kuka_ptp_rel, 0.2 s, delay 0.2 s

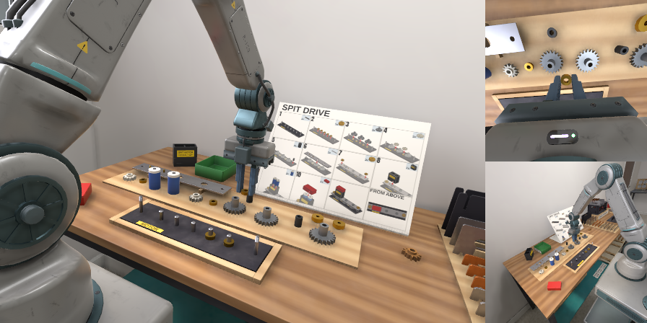R joints 4 28 -4 112 3 39 -10, 524 -64 934, 1 -1 -100, 0 -100 1, 21. Torso joints 532. Base. Camera -69 -311 1220, 87 38 -32, 43 -90 9

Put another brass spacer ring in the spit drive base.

PTP_REL {A1 -2.53, A2 -4.52, A3 0.16, A4 7.96, A5 -0.48, A6 -3.44, A7 2.90}
GRIP(11.7)
